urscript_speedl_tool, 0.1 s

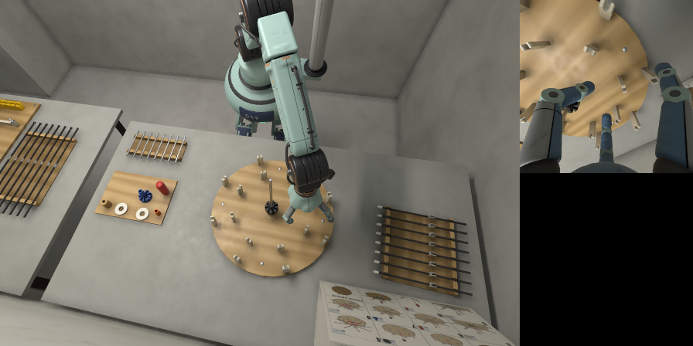R 87 814 310, 4 100 -2, 14 -2 -99, 91, tips 0 -28 147, 71 41 147, -42 25 147. Base. Camera 929, -5 88 47, 100 5 0

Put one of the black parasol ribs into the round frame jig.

speedl(in_tool([-0.006, 0.013, 0.000, 0.03, -0.12, 0.02]), a=5)
rq_move(93)
set_thumb([0.000, 0.000, 0.000])
set_index([0.000, 0.000, 0.000])
set_middle([0.000, 0.000, 0.000])
set_base([0.000, 0.000, 0.00])
